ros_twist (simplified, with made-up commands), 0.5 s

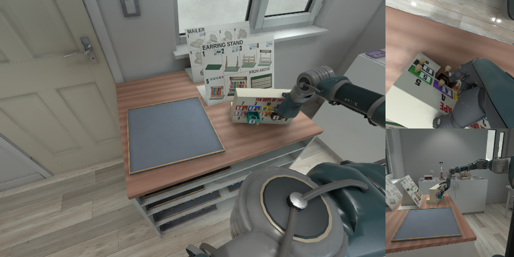R 168 -740 952, 53 -68 -51, -31 40 -86, 47, tips 15 5 126, 16 90 126, 6 44 74, -10 41 66, -21 39 59. Base. Head -50 48. Camera 100 -67 1421, 43 -51 -74, -77 -64 0

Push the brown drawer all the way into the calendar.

twist: {linear: {x: -0.006, y: 0.007, z: 0.006}, angular: {x: 0.00, y: 0.00, z: 0.00}}
gripper: {position: 0.050}
thumb: {thumb_x: 0.001, thumb_y: -0.018, thumb_z: -0.002}
index: {index_x: -0.002, index_y: 0.004, index_z: -0.001}
middle: {middle_x: 0.000, middle_y: 0.000, middle_z: 0.000}
ring: {ring_x: 0.000, ring_y: 0.000, ring_z: 0.000}
little: {little_x: 0.000, little_y: 0.000, little_z: 0.000}
cmd_vel: {linear: {x: 0.000, y: 0.000}, angular: {z: 0.000}}
head: {pan: 0.00, tilt: 0.00}
